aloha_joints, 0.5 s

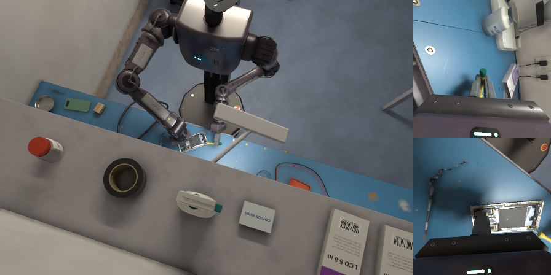R joints 86 13 -121 87 -58 -2 -53, 443 -47 19, 0 0 -100, -60 80 0, 0. L joints -27 14 -41 116 55 -28 64, 398 140 50, 80 16 -58, 60 -30 74, 8. Torso joints 747. Base. Camera 781 200 1459, -27 -8 -96, -30 95 0
[-0.468, 0.248, -0.716, 2.025, 0.961, -0.481, 1.110, 0.07, 1.498, 0.228, -2.111, 1.514, -1.012, -0.043, -0.920, 0.00, 0.747, 0.000, 0.000, 0.000]

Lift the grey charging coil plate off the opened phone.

[-0.516, 0.330, -0.623, 2.044, 0.741, -0.521, 1.422, 0.00, 1.497, 0.227, -2.112, 1.511, -1.011, -0.042, -0.921, 0.00, 0.747, 0.000, 0.000, 0.000]
